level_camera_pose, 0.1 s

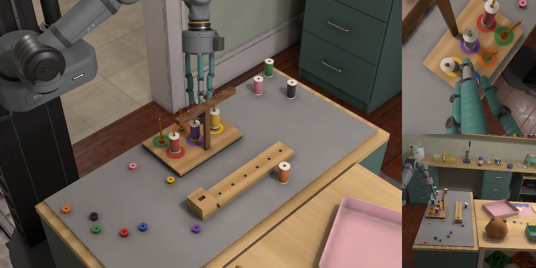R -22 1027 1282, 0 88 -47, -84 -25 -47, 43. Camera 1136, -1 67 74, 100 2 0
R494757570500588453416475453043

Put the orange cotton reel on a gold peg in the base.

R496746569499588453416474452046
